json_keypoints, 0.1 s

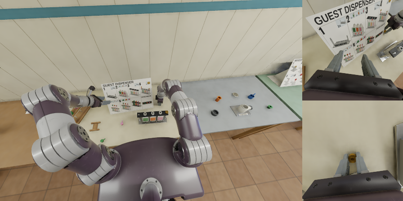R 549 -170 861, 0 0 -100, -97 22 0, 23. L 500 277 1074, 49 -46 -74, -68 -73 0, 56. Base. Camera 15 -9 1716, 56 -8 -82, -14 -99 0
{"right": {"points": [549.5, -170.6, 980.9, 570.4, -175.1, 860.9, 528.2, -165.4, 861.0]}, "left": {"points": [441.2, 332.3, 1162.6, 474.0, 248.9, 1074.2, 525.9, 304.5, 1073.8]}, "base": [0.0, 0.0, 0.000]}

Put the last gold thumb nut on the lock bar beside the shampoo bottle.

{"right": {"points": [550.0, -170.6, 998.5, 559.3, -172.6, 878.4, 539.4, -168.0, 878.5]}, "left": {"points": [440.9, 332.5, 1162.7, 473.7, 249.1, 1074.2, 525.7, 304.8, 1073.9]}, "base": [0.0, 0.1, 0.000]}
